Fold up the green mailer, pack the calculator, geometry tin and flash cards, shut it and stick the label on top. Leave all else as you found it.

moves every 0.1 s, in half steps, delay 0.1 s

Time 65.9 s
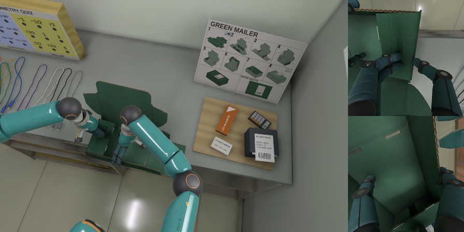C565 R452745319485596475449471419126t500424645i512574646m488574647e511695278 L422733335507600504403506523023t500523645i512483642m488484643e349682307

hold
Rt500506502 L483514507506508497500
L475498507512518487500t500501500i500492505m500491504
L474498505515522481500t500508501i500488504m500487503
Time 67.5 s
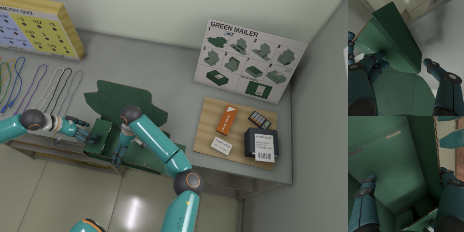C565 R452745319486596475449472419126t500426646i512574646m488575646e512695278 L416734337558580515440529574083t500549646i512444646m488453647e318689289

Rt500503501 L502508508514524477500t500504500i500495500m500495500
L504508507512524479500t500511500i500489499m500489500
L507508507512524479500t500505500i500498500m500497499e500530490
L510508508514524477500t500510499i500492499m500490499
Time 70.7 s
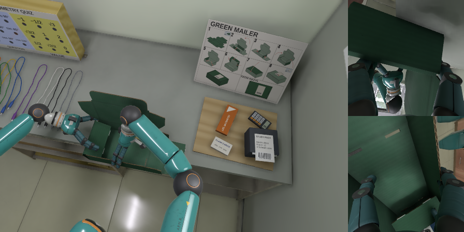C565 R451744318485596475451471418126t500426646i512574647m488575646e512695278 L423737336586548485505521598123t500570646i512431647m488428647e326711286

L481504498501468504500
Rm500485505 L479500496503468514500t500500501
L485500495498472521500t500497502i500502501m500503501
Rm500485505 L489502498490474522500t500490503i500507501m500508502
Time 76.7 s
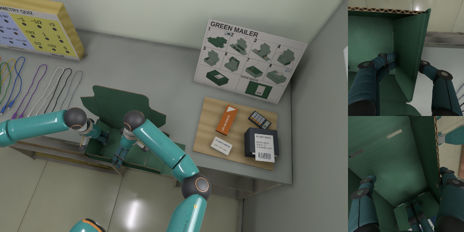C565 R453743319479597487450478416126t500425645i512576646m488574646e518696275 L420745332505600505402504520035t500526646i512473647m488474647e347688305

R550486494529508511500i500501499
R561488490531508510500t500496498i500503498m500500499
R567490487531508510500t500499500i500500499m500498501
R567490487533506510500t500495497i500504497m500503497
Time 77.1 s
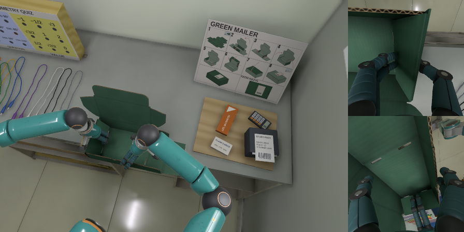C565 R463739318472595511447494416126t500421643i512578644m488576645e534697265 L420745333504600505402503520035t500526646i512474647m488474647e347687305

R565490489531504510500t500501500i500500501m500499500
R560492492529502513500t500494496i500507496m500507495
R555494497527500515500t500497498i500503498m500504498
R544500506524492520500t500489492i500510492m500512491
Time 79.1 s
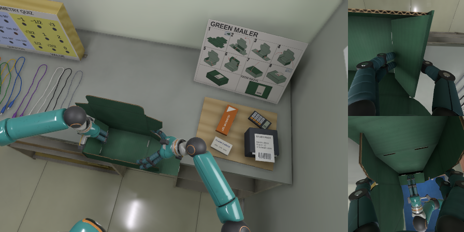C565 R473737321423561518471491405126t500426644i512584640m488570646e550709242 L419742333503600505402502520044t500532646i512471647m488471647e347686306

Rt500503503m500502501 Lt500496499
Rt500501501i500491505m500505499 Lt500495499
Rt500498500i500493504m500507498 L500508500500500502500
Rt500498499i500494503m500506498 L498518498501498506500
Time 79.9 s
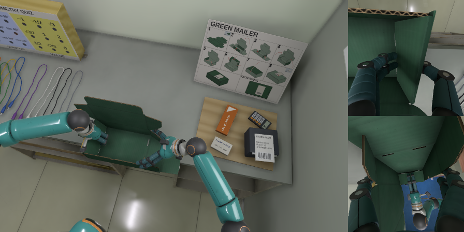C565 R472737321423561517471491405126t500421643i512582642m488577645e550709242 L418747332497600506402496519031t500525644i512476645m488478645e348687306

Rt500501500 L491512496t500477491i500516495m500516495
Rt500501501i500498501m500501500 L491506498497500494500t500481493i500512497m500512497e485496495
Rt500502501i500499501 L494502499496500491500t500486495i500510498m500510498
L494504499498500490500t500486495i500512496m500512496
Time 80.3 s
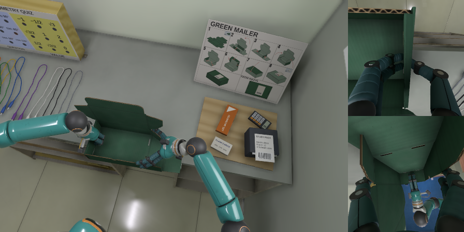C565 R473737321423562518471491405126t500418642i512581642m488579644e550709242 L415748332498600506402497519004t500510640i512489643m488489643e346687305

L494504499498500492500t500486495i500514495m500514495
Lt500485494i500515494m500515494
L496508501m500516494
L496514501t500485493i500517493m500517493
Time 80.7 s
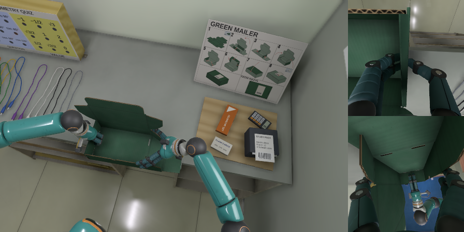C565 R473737321423561518471491405126t500419642i512582642m488579644e549709242 L415748332503600505402502519003t500509641i512488644m488489644e343687304

L496522499
L496528499
L496530499t500483491i500515494m500516493
hold
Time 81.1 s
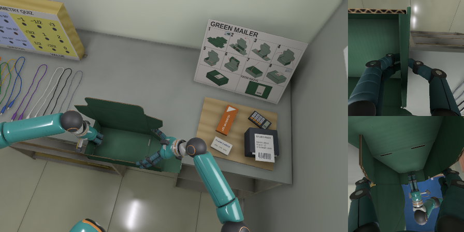C565 R473737321423561518471491405126t500418642i512581643m488579644e549709242 L415748332504600506402502519003t500509641i512489644m488490644e343688304

hold
L498518500t500486494i500512496m500513495
L502510502t500495498i500505499m500505499
L502510502t500501500i500499500m500499500
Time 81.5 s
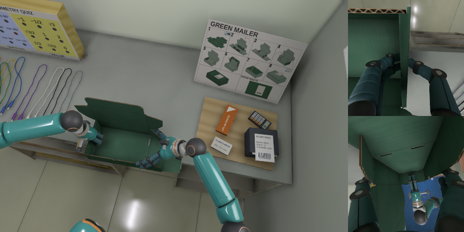C565 R472737321423561518471491405126t500418642i512581643m488579644e549709242 L415748332503600505402502519003t500510641i512489644m488490644e343688304

L502510502t500501500i500498500m500498500
Lt500502500i500497500m500497500
Rt500502501 Li500497500m500497500
Lt500501500
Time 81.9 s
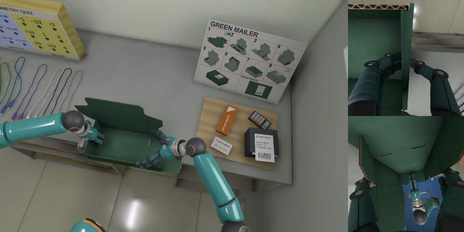C565 R473737321423562518471491405126t500418642i512582642m488579644e550709242 L415749332503600505402502519010t500513642i512486644m488487644e344688304

hold
hold
Li500499500m500499500
L498500500t500513502i500489501m500487501
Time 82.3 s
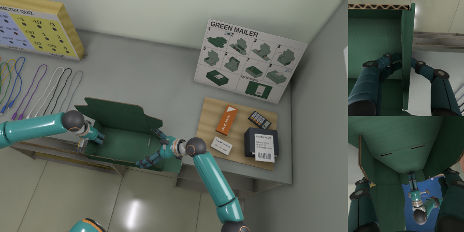C565 R472737321423561518471491405126t500418642i512582642m488579644e549709242 L416749332503600505402502519012t500514642i512484644m488485645e344688304

Lt500518503i500485502m500484502
L500498500t500515503i500485502m500485502
L500500500t500506502i500489501m500495501
hold
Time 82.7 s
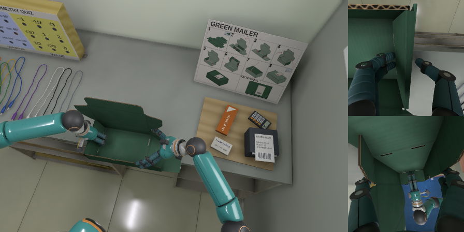C565 R472737321423561517471491405126t500418642i512582642m488579644e549709242 L415748332503600505402502519044t500530645i512468646m488469647e344688304

Li500499500m500502500
Li500504500m500503500
Li500506500
hold
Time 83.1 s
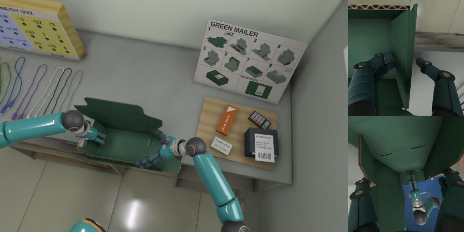C565 R472737321423561517471491405126t500418642i512582642m488579644e549709242 L415748332503600505402502519044t500530646i512467646m488470647e344688304

hold
L500502498m500502500
Li500502500
Li500502500
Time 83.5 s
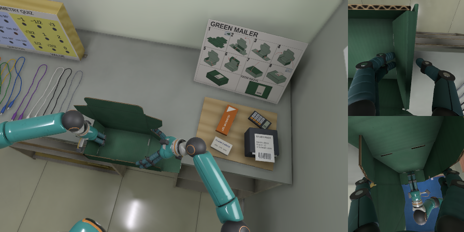C565 R472737321423561517471491405126t500418642i512582642m488579644e549709242 L415749332503600505402502519042t500530646i512470647m488471647e344688304

Li500502500
hold
L497500494502498502500t500491500i500501500
L495498485509494502500t500488500i500499500
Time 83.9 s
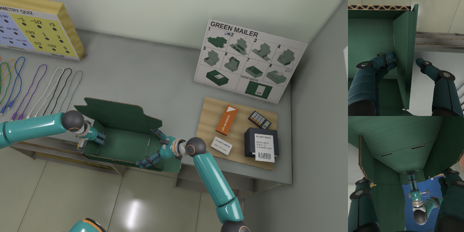C565 R472737321423561517471491405126t500418642i512582642m488579644e549709242 L415749332503600505402502519041t500530646i512471647m488472647e344688304

L494498479513494502500t500488500
L494500479514496499500t500488500m500501500
L497500482514500497500t500500499i500504499m500503499
L497500484510500498500t500500498i500506499m500506499
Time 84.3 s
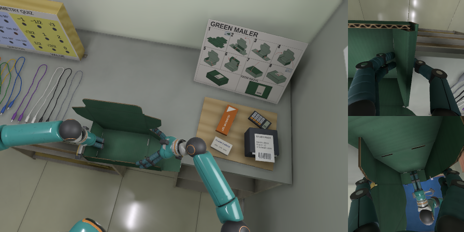C565 R472737321423561517471491405126t500419642i512582642m488579644e549709242 L414748328502599515401500515027t500515646i512469647m488471647e341688303

L498498488506500499500t500498497i500508499m500507499
L499498494m500506499
Lt500494498i500507499m500506499
L500500500
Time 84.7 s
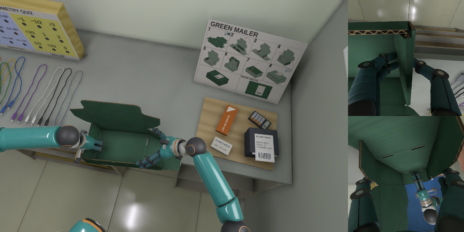C565 R472737321423561517471491405126t500419642i512582642m488579644e549709242 L414748326503598519401500516022t500516644i512475646m488478646e339688302

L500502500t500494499
L500504500i500504499m500503499
L502506500t500495499i500504499m500503499
Lt500495498i500505499m500504499
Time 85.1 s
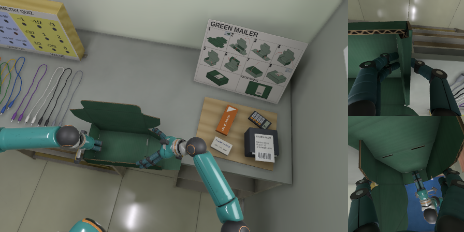C565 R472737321423561517472491405126t500419642i512582642m488579644e549709242 L414749326503598518401500516017t500513644i512478646m488480645e339688302

hold
Lt500495499
Lt500495499m500502500
hold
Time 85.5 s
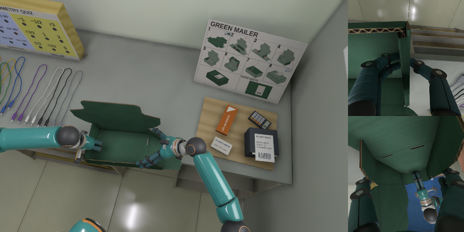C565 R472737321423561517471491405126t500419642i512582642m488579644e549709242 L414749326503598518401500516014t500512644i512480646m488482645e339688302

Lt500494498m500502500
Li500503499
L500500500t500491497i500506499m500505499
L498496500t500484492i500513496m500512496
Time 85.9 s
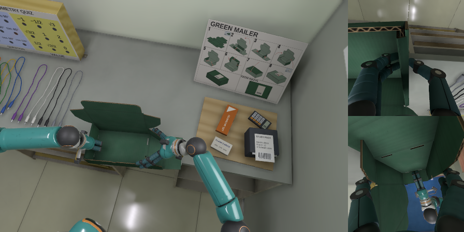C565 R472737321423561517471491405126t500419642i512582642m488579644e549709242 L414749326503598518401500516013t500511644i512480645m488483645e339688302

L498492502t500479489i500517494m500516494
L502492512502502500500
L504496522504502499500t500481490i500516494m500515494
L505498526504502499500
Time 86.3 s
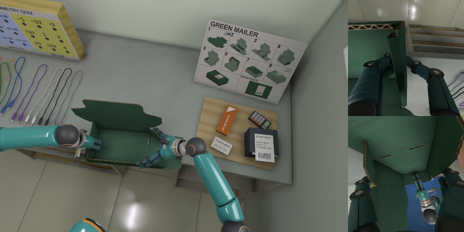C565 R473737321423562518471491405126t500418641i512581643m488579644e549709242 L414748327503598519401500516004t500507642i512485645m488487645e339688302

Rt500497498i500503498m500505497 L505500524502502500500
Rt500495496i500505496m500507495 L503506514
Rt500496497i500505497m500506496 L503512506
Rt500498498i500503498
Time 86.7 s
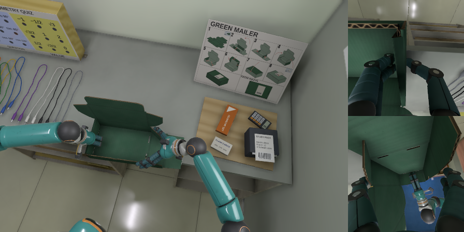C565 R473737321423561518471491405126t500412638i512584641m488583641e550709242 L414749331503598520402500517003t500507643i512485645m488487645e340688303

hold
hold
Rt500501501
Rt500502502
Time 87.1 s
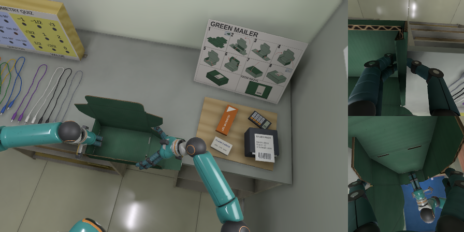C565 R472737321423561517471491405126t500411636i512586639m488585640e549709242 L414749331504598520402500517003t500507643i512486645m488487645e340688303

hold
R503500506504496499500t500494495i500508494m500508494 L500504500
R510504518509492496500t500493494 L500506500
R518502521513496493500i500507495m500507495 L500508500
R529496513514508489500t500495496i500506496m500506496
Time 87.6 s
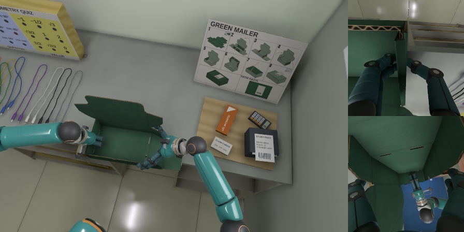C565 R474737323424562518474496403126t500406632i512592635m488592635e549709243 L414749331504598520402500517003t500507643i512486645m488486645e340688302

R535490501513518483500m500505497
R531488494508524478500t500498498 Lm500516493
R519482482498526480500t500510508i500490507m500490507
R505468464486528491500t500513510i500488508m500487508
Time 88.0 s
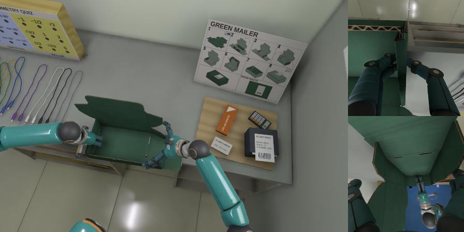C565 R480736324434568531463507407126t500402630i512595633m488597632e553705239 L414749331504598521402500517003t500507643i512486645m488487645e340689302

R492464461479530498500t500513509m500489507
R482468471478530500500t500513508i500489507m500490506
R471476487478530502500t500511507i500488507m500489507
R464484501476530503500t500509505i500488505m500489506
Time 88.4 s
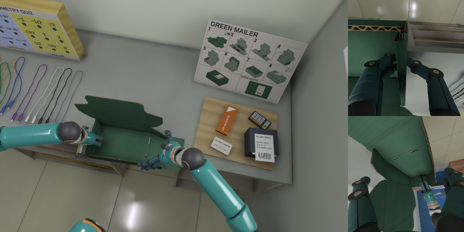C565 R479728317445576536441496419126t500419642i512581642m488582642e557697238 L414749331504598521402500517003t500507643i512486645m488487645e340689302

R457492510476530503500t500509503i500488503m500489504
R454494517478530500500t500507501i500490501m500489502
R451496520478530500500t500505500i500487500m500487500
R451498520478530502500t500504500i500494500m500489500
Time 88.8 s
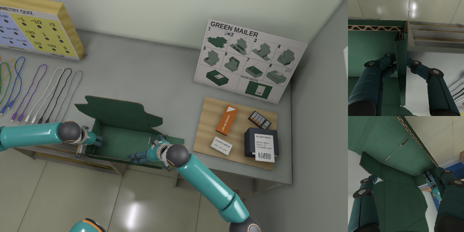C565 R471727318452580535426485434122t500429646i512568647m488569647e552696246 L414749331504598521402500517003t500507643i512486645m488487645e340689302

R451498522478530502500t500508500i500495500m500496500
R452500526478530500500t500506500i500499500
R447502531478530500500t500505502i500492501m500494501
R442504538478532502500t500499499i500498500m500497500
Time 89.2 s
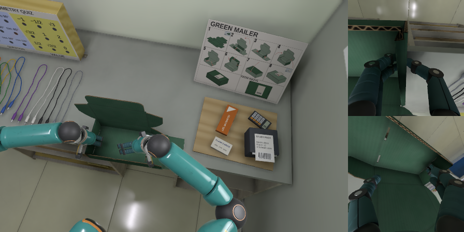C565 R460726323459586532414475456106t500437646i512560647m488561647e542696259 L414749331504598521402500517003t500507643i512486645m488487645e340689302

R439506541478532502500t500503499
R437506543480530500500
R437508545480530500500t500510501i500493500m500493500
R439508544480530502500t500501500i500501500m500501500
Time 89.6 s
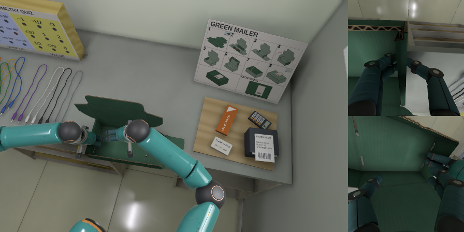C565 R447727331465590526407470482101t500440646i512557647m488557647e526694271 L414749331504598521402500517003t500507643i512486645m488487645e340689302

R443518540482528501500i500502500
R446534535484522501500
R460536524490514500500
R482518512
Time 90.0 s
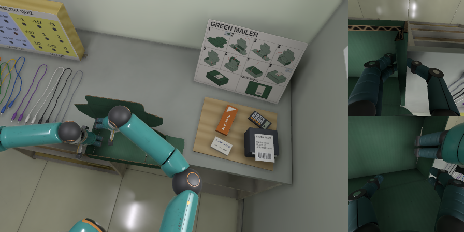C565 R433733340470594519405468507099t500441646i512557647m488558647e506693279 L414749331504598521402500517003t500507643i512486645m488487645e340689303

R496504503500502502500
hold
hold
hold
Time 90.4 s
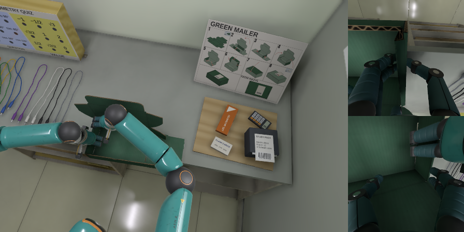C565 R432734340470593519406468509100t500441646i512558647m488558647e505694279 L414749331504598521402500517003t500507643i512486645m488487645e340689302

R496506503 Lt500482491m500517493
R493510505
R494514503
R498514500
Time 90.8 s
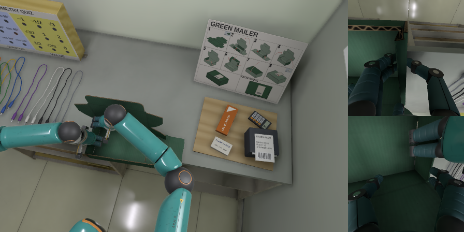C565 R431736341470593519406468508100t500441646i512558647m488558647e505694280 L414749331504598521402500517003t500507643i512486645m488487645e340689302

R500514500
R498514500 Lt500486493i500512496m500513495
R498516500 L500506500t500495498i500504499m500504499
R498516500 L500504500t500501500i500499500m500499500
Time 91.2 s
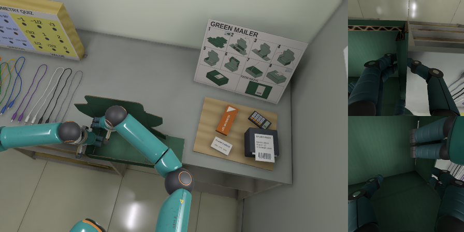C565 R431737341469593519406467508101t500441646i512560646m488558647e505695279 L414749331504598521402500517004t500507643i512486645m488487645e340688302

R498518500i500497501 Lt500502500i500498500m500498500
R498518500i500495502 Lt500502500i500497500m500497500
R500520500i500493502m500498500 Lt500503499i500496500m500495500
R502520500i500491503m500496500 Lt500512501i500490501m500491501
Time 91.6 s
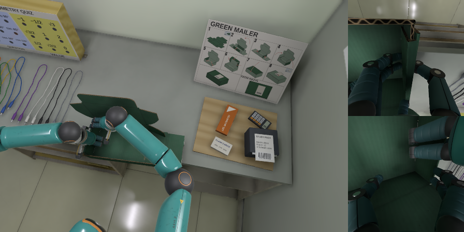C565 R430738341467592519407465508105t500441646i512564645m488561646e505696279 L414749331504598520402500517010t500511644i512484645m488484645e340689303

Ri500489503m500494500 Lt500515501i500488502m500494501
R502518500498500492500i500487503 Lt500511501i500486502m500497501
Ri500485503m500494501 Lt500504501i500486503
Ri500483503m500500501 Li500486503
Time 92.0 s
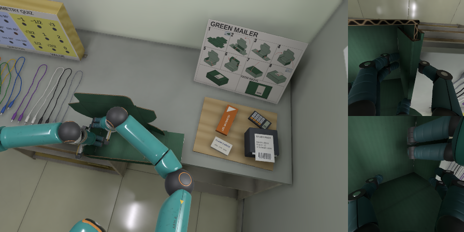C565 R430739341467592519407465508104t500441646i512567645m488557646e505697279 L414749331504598520402500517030t500524645i512478644m488477646e340688302

Ri500481503m500501500 Li500487503
Ri500480503 Li500487503
Ri500479504 Li500487503
Ri500478504 Li500488503
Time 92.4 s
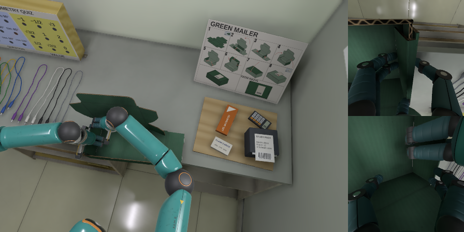C565 R430739341466592519407464508103t500441646i512564645m488557646e505697279 L414749331504598520402500517032t500524645i512474645m488477647e340688302

R502518500i500478504 Li500489503
Ri500477503 Li500489503m500501500
Ri500477503 Li500490503
Ri500477503
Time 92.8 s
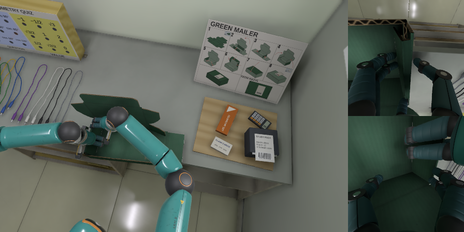C565 R430738341466592519407464508101t500441646i512561646m488558646e505697279 L414749331504598520402500517034t500524645i512471647m488476647e340688302

Ri500477503
Li500492502
Ri500478503 Li500493502m500503499
hold
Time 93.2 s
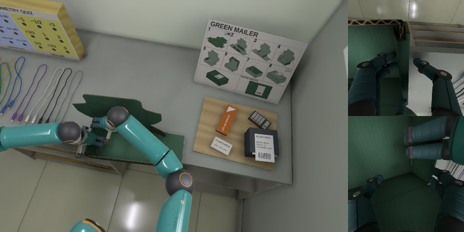C565 R430738341465592519407463508100t500441646i512559646m488558646e505697279 L414749331504598520402500517034t500524645i512471647m488475647e340688302

Ri500478503 Li500494502
Lm500504499
R502522500 Li500495502
R504514501500498488500 Li500495501
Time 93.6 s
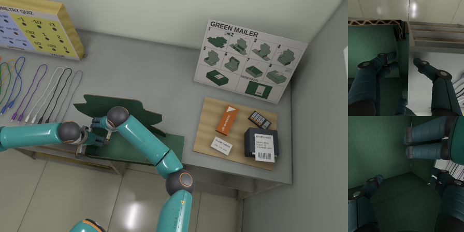C565 R430738341465592519407463508100t500441646i512558647m488558646e505697279 L414749331504598520402500517034t500524645i512471648m488476647e340688302

R507506503500496488500i500479502 Lt500495500i500504500m500502499
R510502500 L498502502t500488500i500514499m500501499
R510498500i500481501 L498500500t500488500
R510500500i500482501 L498498500t500495500i500507499m500501500
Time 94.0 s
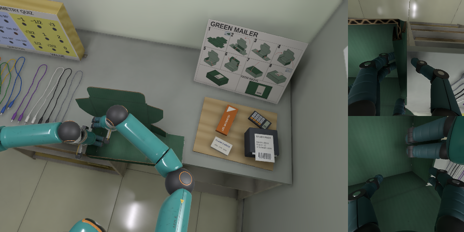C565 R431737341467593519406465506099t500441646i512556648m488558646e505696279 L414749331504598520402501518023t500517646i512476648m488477646e340689303

L498496502
Ri500505499 Lt500494497i500507497m500506499
R502498500i500516498 Lt500482491i500515494m500514496
R514496497i500516498 L500504498t500474485i500521491m500520492
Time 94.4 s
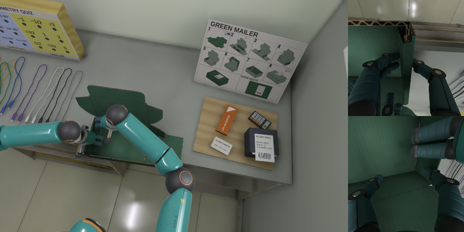C565 R432736341470593519406468506093t500441646i512544648m488558646e505695279 L414748331504598521402500517014t500512645i512481647m488480646e340688303

R528496497499500496500t500499500i500512499m500501500 L500508498t500480488m500515494
R542512496499502484500t500491500i500515499m500510500 L500510498t500482490i500519493m500514495
R546526495499504472500t500497500i500504500m500503500 L500510500
R535530493496508470500t500492500i500508500m500508500
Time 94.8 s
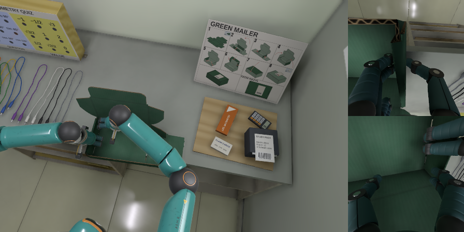C565 R439737341478596519403476507110t500436646i512563647m488563647e508694279 L414749331504598520401500517004t500507642i512485645m488486644e340688302

R523526493495512474500t500487498i500514498m500513498 Lt500481490
R517524493495514476500t500479493i500522493m500522493
R517528493496512478500t500495498i500501500m500501500 Lt500480489m500514494
R514546497497506486500t500498500i500501500m500502500
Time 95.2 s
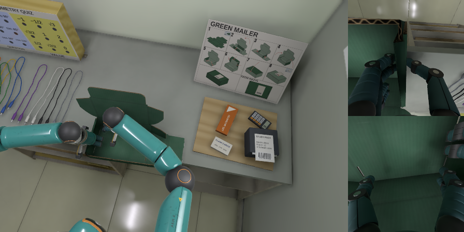C565 R445742339498598518402495517126t500420642i512579644m488579643e505692280 L414749331504598520401500517003t500507643i512486645m488486644e340689302

R508558498t500492496i500507496m500508496
R504540499t500482488i500519488m500519488
Rt500483487i500519488m500519488
Rt500488490
